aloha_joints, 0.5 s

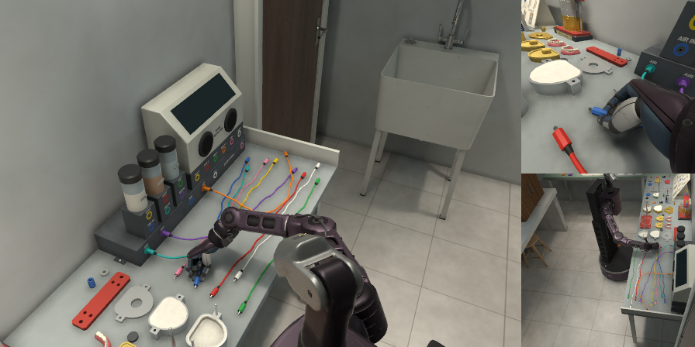R joints 62 46 -74 63 122 -55 -28, 550 -177 11, -31 44 -84, 81 58 0, 1, tips 14 30 103, 13 50 104, 6 37 56, -8 34 50, -18 33 45. Torso joints 664. Base. Camera -97 304 1012, 51 -60 -62, -76 -65 0
[1.081, 0.795, -1.297, 1.100, 2.131, -0.969, -0.497, 0.01, 0.014, 0.030, 0.103, 0.013, 0.050, 0.104, 0.006, 0.037, 0.056, -0.008, 0.034, 0.050, -0.018, 0.033, 0.045, 0.664, 0.000, 0.000, 0.000]

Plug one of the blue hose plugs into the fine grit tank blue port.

[1.117, 0.819, -1.294, 1.136, 2.118, -0.987, -0.444, 0.00, 0.015, 0.050, 0.095, 0.017, 0.030, 0.095, 0.006, 0.038, 0.052, -0.009, 0.035, 0.048, -0.018, 0.034, 0.043, 0.664, 0.000, 0.000, 0.000]
